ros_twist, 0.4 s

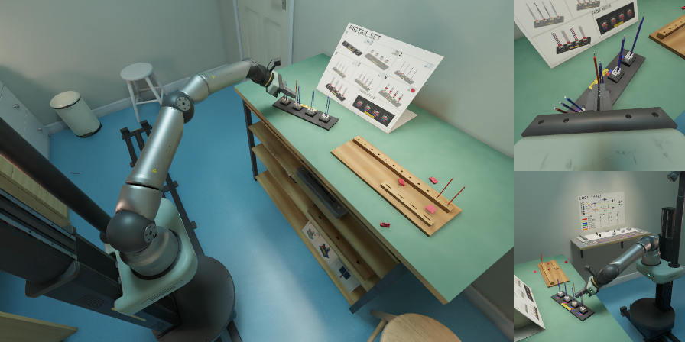R 777 314 85, 69 -40 -60, -50 -87 0, 2. Base. Camera 224 -435 697, 26 58 -77, 87 -49 -8

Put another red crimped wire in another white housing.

twist: {linear: {x: 0.005, y: 0.001, z: -0.004}, angular: {x: 0.00, y: 0.00, z: 0.00}}
gripper: {position: 0.000}
cmd_vel: {linear: {x: 0.000, y: 0.000}, angular: {z: 0.000}}
